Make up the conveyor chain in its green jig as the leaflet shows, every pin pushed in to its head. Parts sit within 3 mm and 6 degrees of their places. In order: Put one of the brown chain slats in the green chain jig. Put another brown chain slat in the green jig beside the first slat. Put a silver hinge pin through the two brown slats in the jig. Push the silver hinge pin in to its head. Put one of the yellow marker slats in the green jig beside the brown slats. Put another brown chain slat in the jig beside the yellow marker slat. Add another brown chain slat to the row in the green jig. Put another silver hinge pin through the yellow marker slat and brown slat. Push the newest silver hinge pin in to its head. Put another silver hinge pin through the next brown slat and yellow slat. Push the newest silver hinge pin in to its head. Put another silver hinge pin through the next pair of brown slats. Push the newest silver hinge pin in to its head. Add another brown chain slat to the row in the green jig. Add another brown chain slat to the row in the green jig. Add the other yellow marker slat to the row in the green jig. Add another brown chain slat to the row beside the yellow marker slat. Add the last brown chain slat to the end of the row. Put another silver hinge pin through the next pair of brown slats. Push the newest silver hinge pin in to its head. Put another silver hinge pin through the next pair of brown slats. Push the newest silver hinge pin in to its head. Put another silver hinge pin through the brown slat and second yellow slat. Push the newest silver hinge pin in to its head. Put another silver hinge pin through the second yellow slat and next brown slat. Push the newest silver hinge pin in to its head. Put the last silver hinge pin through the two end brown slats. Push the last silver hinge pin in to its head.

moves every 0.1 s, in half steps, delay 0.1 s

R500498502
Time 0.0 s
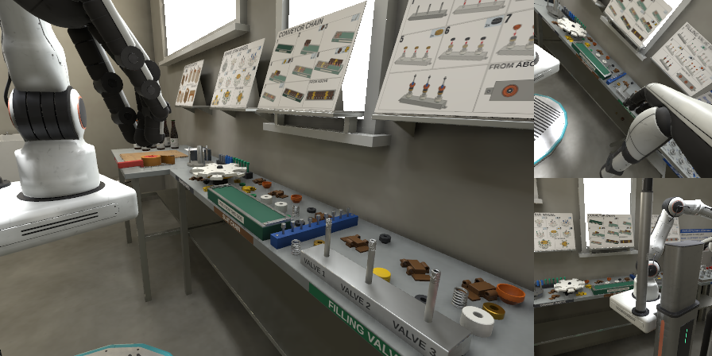C515 R448508317500600499567501574136t521485675i530648677m506649678r482650673l460647646e392423383

Ri499500500m500497500
Ri497500500m500473498r500485502l500497502
Ri494500500m501437479r501441491l502469509
Ri493500499m502423446r502416458l509424494
Rm503444439r503429424l511413455
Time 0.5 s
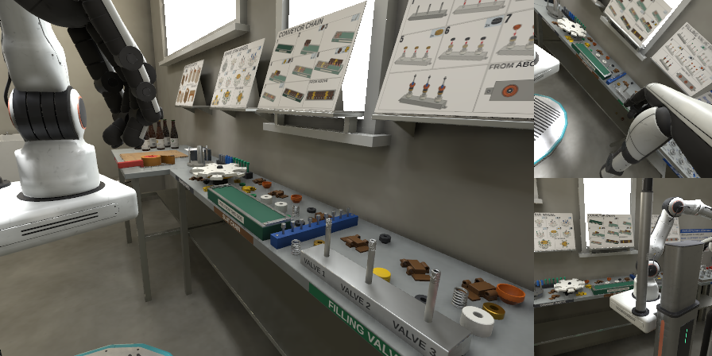C515 R448507317500600500567500574119t521485675i525648677m506601667r483609671l461627653e392423383

Rm502476456r501467433l506445432
Rm501495483r501494464l502484451
Rm500498491l501501481
Ri499501500m500500493r501500498l501501494
R506498513t500506501i499496500r501500499l501501495
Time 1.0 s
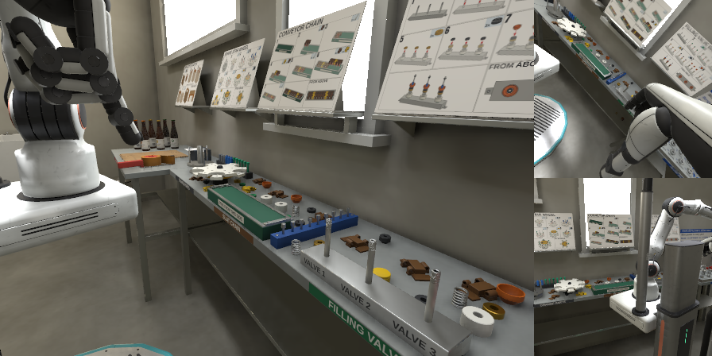C515 R448507317500600500567500574097t521484675i522643678m508562609r485557595l470554590e392423383

R519494527500504500500t500511501i500490500l500501496
R537488548500506500500t500513501i500488500
R552482566500508500500t500513500i500489500
R566478584498510500500t500513500i500488500
R574476595500512498500t500513500i500488500
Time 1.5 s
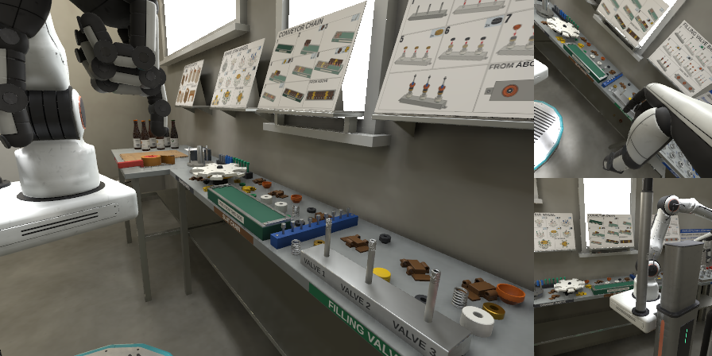C515 R458505328499600500571501571073t522501677i521629678m509562605r486557594l470555585e392421389

R577474600500514498500t500513500i500489500
R576474598500514498500t500512500i500488495
R579474600502514498500t500510499i500488489
R578474598501512496500t500509494i501488482
R576474594501512496500t500510486i501493486
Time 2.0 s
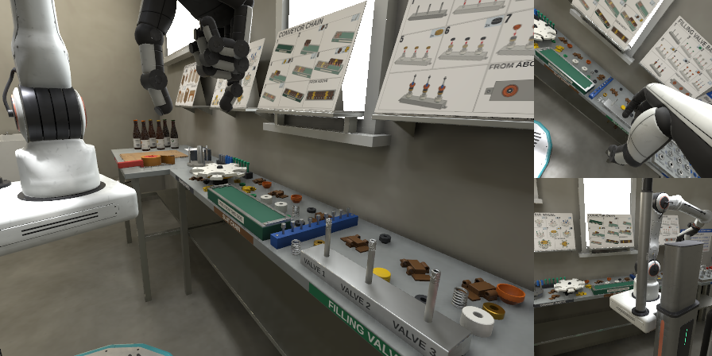C515 R479499354498600500579502561044t522519676i522607670m509562605r486557594l470555585e388418404

R571476589501512496500t501509484i501497491
R560482575501510496500t500503491i501498495
R550484562501508496500t501505491i500499500
R534488545501506496500t501506493i499507519m500500499r500500499l500500499
R522490531500504498500t501502496i499506514m501500500
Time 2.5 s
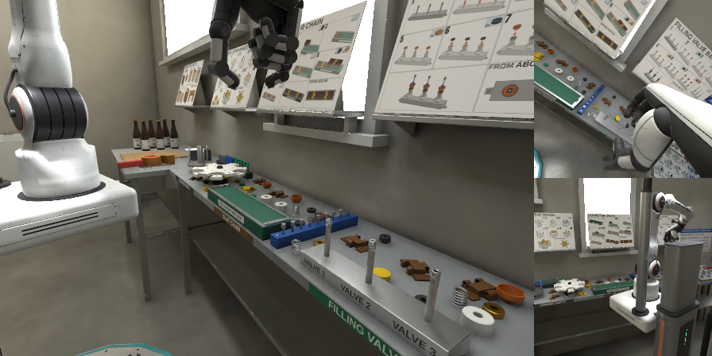C515 R495493374499600500584501554029t523531658i523601658m509562605r486557594l470555585e386417409

R513494518500504498500t500499500i500500497m500500501
Rt499502504i501489487m500500498r500500498l501500499
R500500502502500498500t500510502i502484488m500499495r500500496l501501496
Rt501516498i503483493r500500496
Rt501511496i502490496m500500495r500500496l501501496
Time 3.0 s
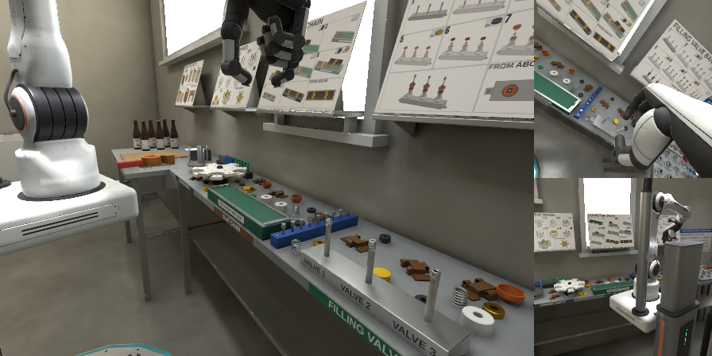C515 R498493377500600500585500552018t523538658i524594659m509561602r486557591l470556582e385417409

Rt501491498i499510499m500500503r500500503l500500503
R498502500t500486500i498514500m500500503r500500503l500499504
R498508500t499488500m500499504e498510500
R498516500m500501503r500500502e500520500
R498526502t500499499e500528500
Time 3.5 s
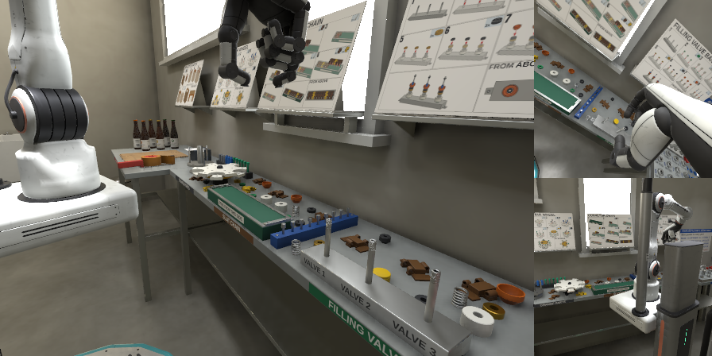C515 R498494377500600500585500553026t523533655i523601656m509561603r486557592l470555584e385418409

R500532502e500536500
R500542502e500542500
R498548500e500542500
R498552500e500540500
R500546500e500540500
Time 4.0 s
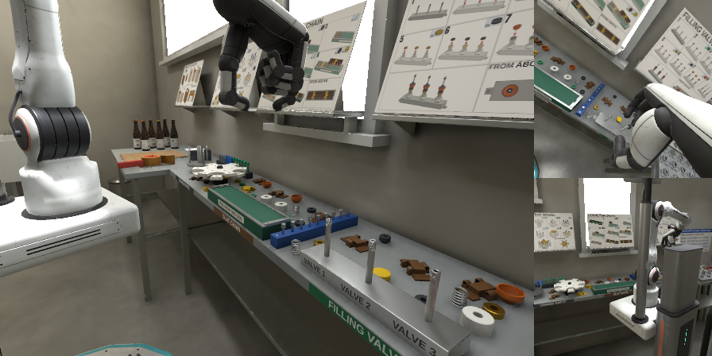C515 R498505377500600500585500553028t523532654i523601656m509562605r486557593l470555584e385428409

R500538502e500540500
R498536502e498540500
R498540500e498540500
R500538500e500540500
R500540500e500542500
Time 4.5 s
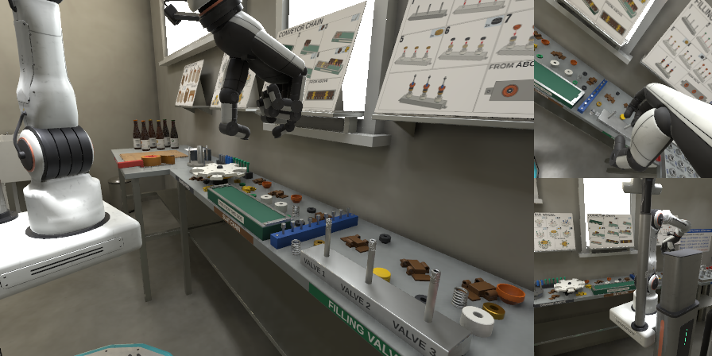C515 R498517377500600500585500553028t523532654i523601656m509562605r486557593l470555584e385438409

R498538502e500542500
R498542502e500542500
R500540502e500542500
R500542500e500542500
R498538500e500542500
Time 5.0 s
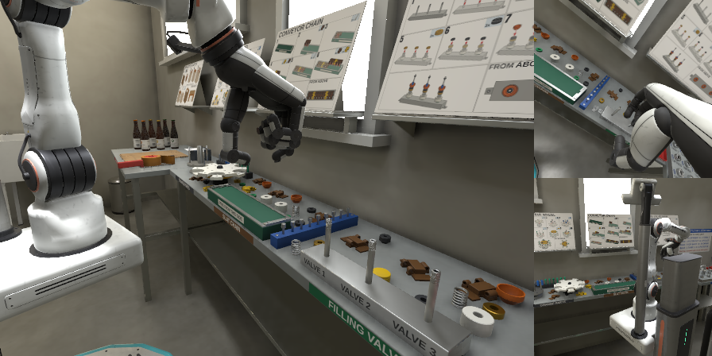C515 R498528377500600500585500553028t523532654i523601656m509562605r486557593l470555584e385450409

R498540500e500542500
R500540500e500542500
R500542502e500542500
R498542502e500542500
R498542502e498542500
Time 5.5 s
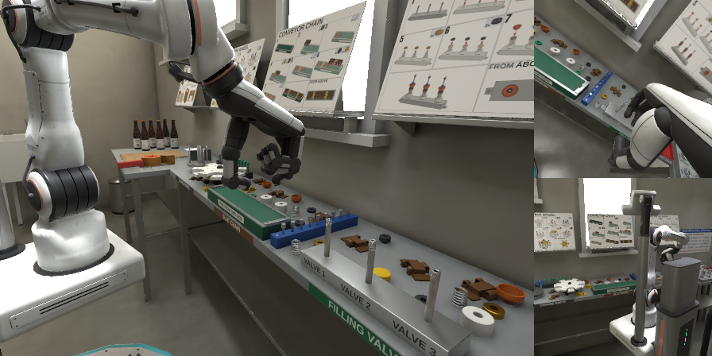C515 R498540377500600500585500553028t523532654i523601656m509562605r486557593l470555584e385461409

R500540500e500542500
R500538500e500542500
R498540500e500542500
R498540500e498542500
R500542502e500542500
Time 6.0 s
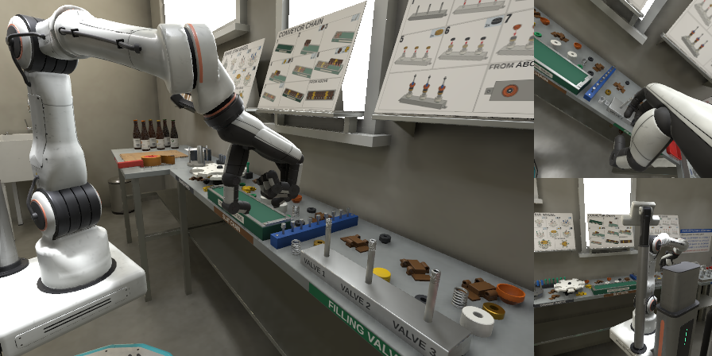C515 R498551377500600500585500553028t523532654i523601656m509562605r486557593l470555584e385473409

R500540502e500542500
R498540500e500542500
R498536500e498542500
R500530500e498542500
R500522502e498532500
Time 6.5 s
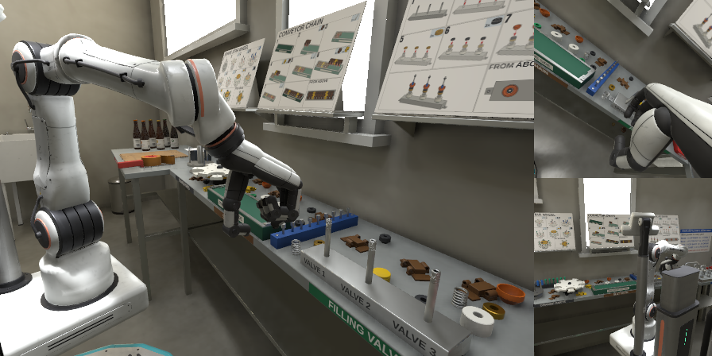C515 R498562377500600500585500553028t523532654i523601656m509562605r486557593l470555584e385484409

R498512502e500518500
hold
hold
R501500504
R509502517498502500500
R520500535
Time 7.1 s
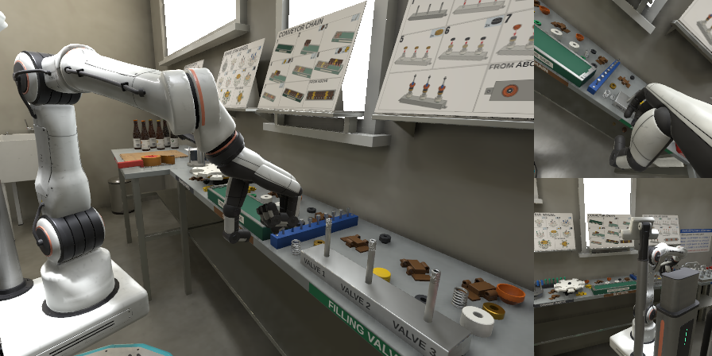C515 R498564377500600500585500553028t523532654i523601656m509562605r486557593l470555584e385489409

R535498561496504499500
R547498583494506499500
R555498602493508497500
R560500609493510497500
R563500613493510497500
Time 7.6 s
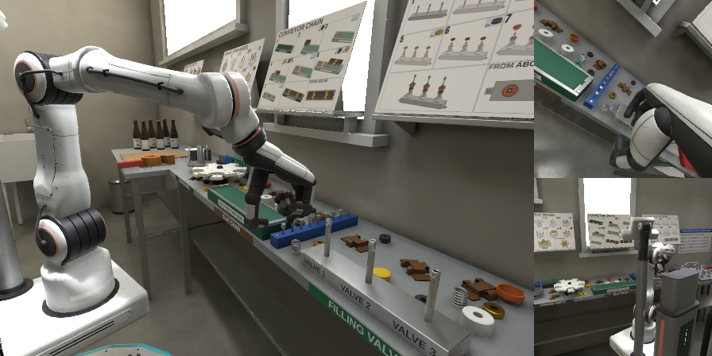C515 R508564394499600496587503548028t523532654i523601656m509562605r486557593l470555584e385489411

R565502612493508495500
R563506613493508495500
R563510613493508495500
R563516613495508495500
R560524611495508493500
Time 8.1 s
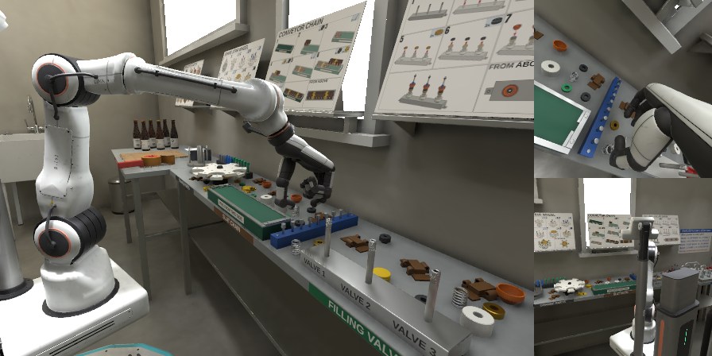C515 R526565424499599488591506540028t523532654i523601656m509562605r486557593l470555584e395490412

R556534610495508493500
R554540608495508493500
R548548597495508493500
R540554586496506491500
R528552568496504491500
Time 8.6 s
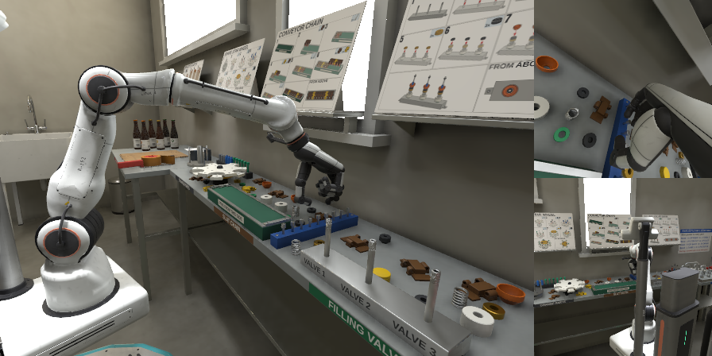C515 R541575453501598482594505533028t523532654i523601656m509562605r486557593l470555584e411494421

R519546549499502492500
R513532530499502494500
R507522519
R502510510501500496500
hold
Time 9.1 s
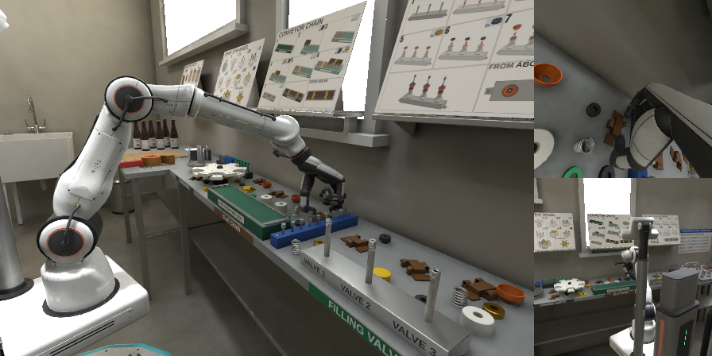C515 R546586465505598480595501530028t523532654i523601656m509562605r486557593l470555584e418498427

hold
R500498498
hold
hold
R498496498
R497496496
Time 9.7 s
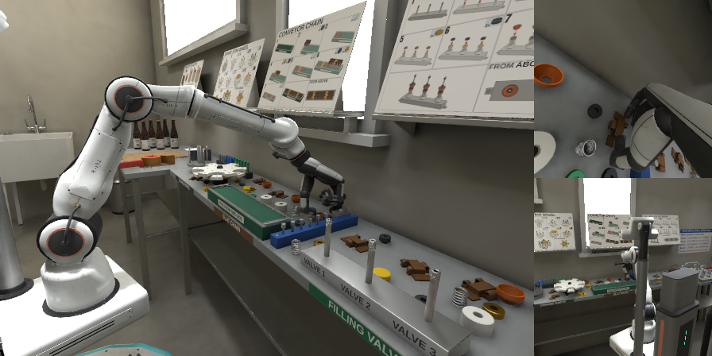C515 R547587466506598480595500530028t523532654i523601656m509562605r486557593l470555584e418498427

hold
hold
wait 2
R498500498
R498512498
R498520498
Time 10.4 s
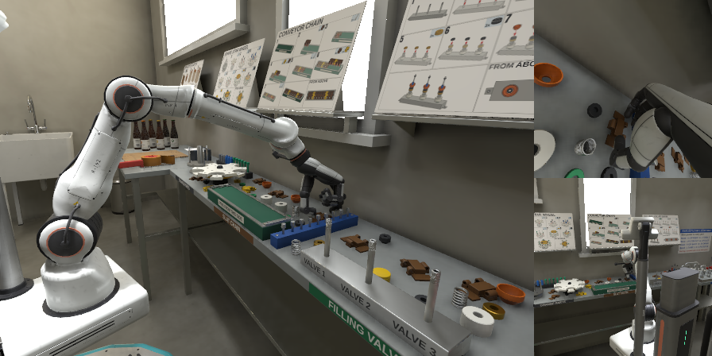C515 R546587465506598480595500530028t523532654i523601656m509562605r486557593l470555584e418498427

R498516498
hold
hold
Rt500505500i500497500
Rt501507500i501495500
hold
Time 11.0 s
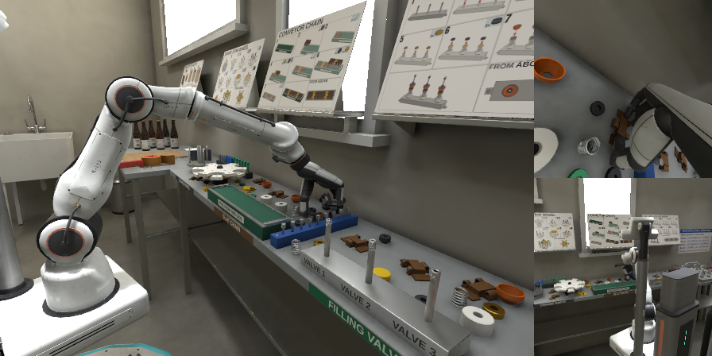C515 R546590465506598480595500530027t523533654i523600656m509562605r486557593l470555584e419498427

Rt500501500i500499500
Rt500501499i500497499m500500499r500500499
Rt500505498i501494497m500499495r500500496l501501497
Rt500508498i501491497l501501496
Rm500500495r500500496
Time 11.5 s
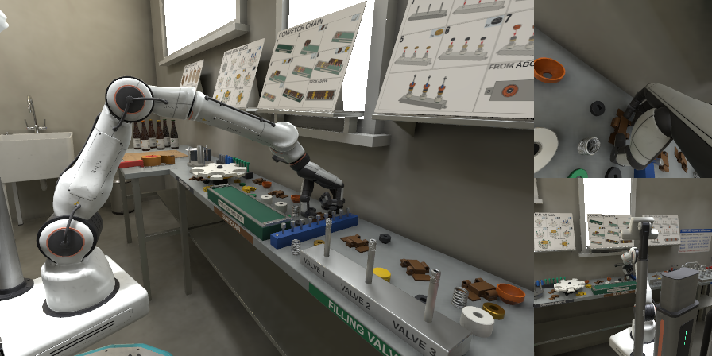C515 R546590465506598480595500530021t524537654i524596656m509562602r486557591l470556583e419498427

Rt500509498i501492498m500500495r500500496l501501496
Rt501509498r500500496
Ri501491497m500500496r499501496l500501497
R500496498m500500496r499501496l500500497
R498482498
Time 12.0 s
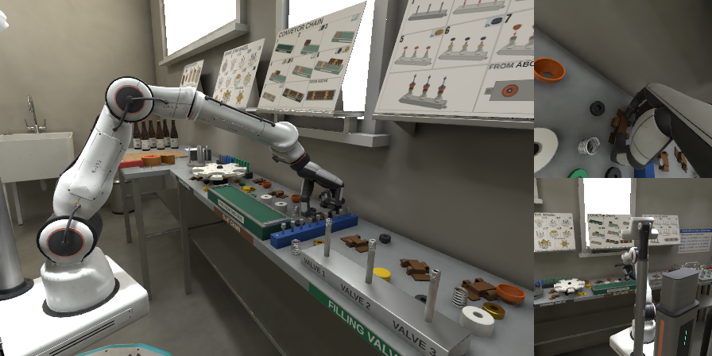C515 R546590465506598480595500530020t524538654i524596656m509562596r486557585l470558577e419498427

R494468501500498500500m500500496r500501496l500501497
R483456509500490500500
R467456518500480500500m500501497r500502498l500501497
R446450528500468500500
R429448535500456502500m500502498r499502499l500501499
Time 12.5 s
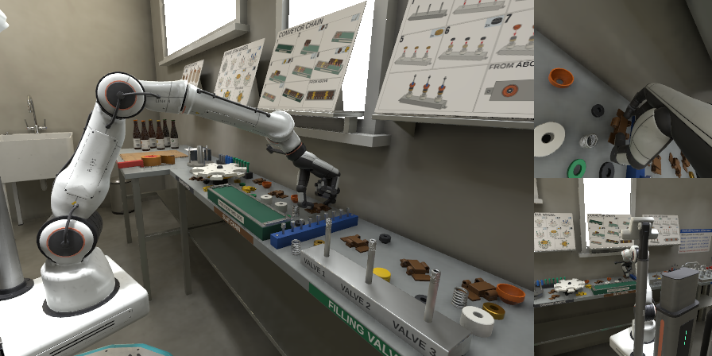C515 R542581468509598481591500540020t524538655i524596656m509562590r486559581l469559573e414496425

R416454539500450502500
R410462542500446502500r499502499
R406470543500444502500
R404476544503442504500
R399482547503438504500
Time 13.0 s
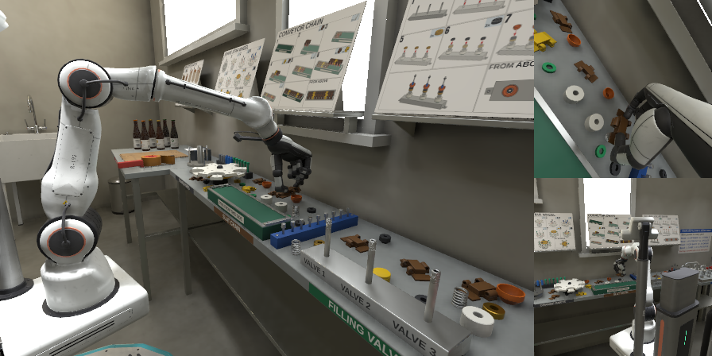C515 R519570479518597485562501578021t524538655i524596656m509564589r485561580l469560572e399491420

R395486547503436504500
R393492548501434504500
R389498550501432504500
R393506550501434506500
R398512545501438506500
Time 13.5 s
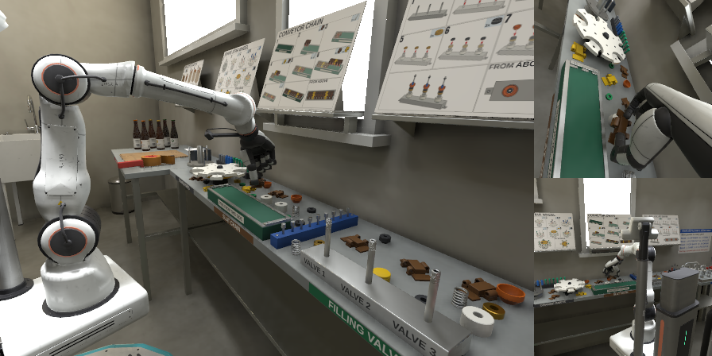C515 R491568493523597497506502600021t524538655i524596656m509564589r485561580l469560572e388489416

R411522538501444506500
R423526534501452506500
R441530525501464504500
R455532520501472504500
R470528512501480504500
